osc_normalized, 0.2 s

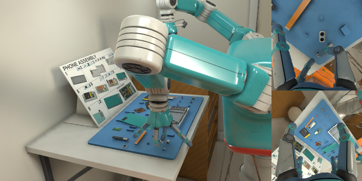R 404 -191 265, 0 0 -100, 1 100 0, 126, tips 0 -73 123, 72 0 123, 0 72 123, -72 0 123. L 322 221 34, 0 -1 -100, -1 -100 1, 19, tips 0 16 111, 96 0 109, 0 -16 111, -96 0 109. Base. Camera 83 892 480, 40 -85 -33, -91 -39 -9

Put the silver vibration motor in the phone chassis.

[0.000, 0.000, 0.000, 0.000, 0.000, 0.000, -1.00, 0.000, 0.000, 0.000, 0.000, 0.000, 0.000, 0.000, 0.000, 0.000, 0.000, 0.000, 0.000, -0.020, 0.004, -0.008, 0.000, 0.000, 0.000, 0.69, 0.000, 0.000, 0.000, 0.000, 0.000, 0.000, 0.000, 0.000, 0.000, 0.000, 0.000, 0.000, 0.000, 0.000, 0.000]
